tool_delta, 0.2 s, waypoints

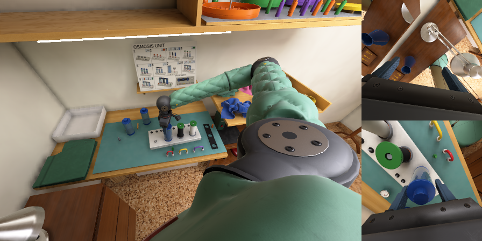R -87 679 574, 0 100 0, -21 0 -98, 67. L -642 321 -114, 0 100 0, 73 0 68, 110. Base. Head -43 46. Camera 835, 0 73 69, 100 0 0

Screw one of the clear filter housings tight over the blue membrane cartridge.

R500499500500500511490 L500500500 B500500500 E501500
